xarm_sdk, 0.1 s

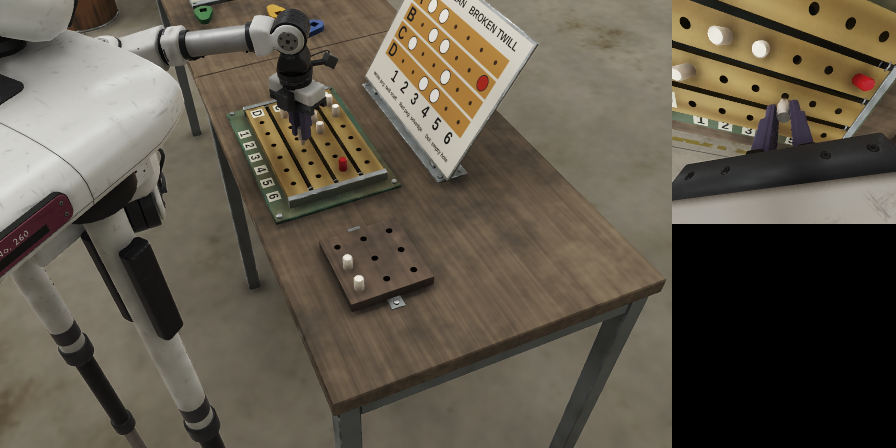R 660 -41 939, 0 0 -100, -15 -99 0, 16. Base. Camera -183 -671 1722, 58 39 -71, 51 -86 -5
arm.set_servo_cartesian([659.8, -41.3, 938.8, -179.9, 0.2, -8.5])
arm.set_gripper_position(123)
base.move(0.0, 0.0, 0.0)

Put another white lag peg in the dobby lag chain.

arm.set_servo_cartesian([658.9, -42.5, 929.8, -179.9, 0.2, -8.5])
arm.set_gripper_position(0)
base.move(-0.1, -0.2, 0.0)
